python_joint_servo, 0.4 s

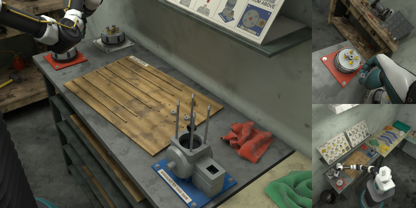R joints 27 43 76 68 -82 -51, 502 -453 120, 0 0 -100, 74 68 0, 10, tips 15 34 124, 23 59 125, 6 59 126, -10 43 56, -22 42 51. Torso joints 449. Base. Camera -883 -508 759, 77 -17 -61, -21 -98 0
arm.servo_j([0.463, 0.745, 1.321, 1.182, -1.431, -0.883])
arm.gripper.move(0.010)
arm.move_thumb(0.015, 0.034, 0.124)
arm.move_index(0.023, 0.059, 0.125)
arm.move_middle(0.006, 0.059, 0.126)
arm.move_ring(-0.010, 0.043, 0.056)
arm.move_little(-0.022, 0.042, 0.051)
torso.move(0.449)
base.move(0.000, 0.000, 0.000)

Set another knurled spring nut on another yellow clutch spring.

arm.servo_j([0.592, 0.636, 1.220, 1.156, -1.638, -1.163])
arm.gripper.move(0.000)
arm.move_thumb(0.015, 0.043, 0.123)
arm.move_index(0.022, 0.054, 0.124)
arm.move_middle(0.006, 0.054, 0.124)
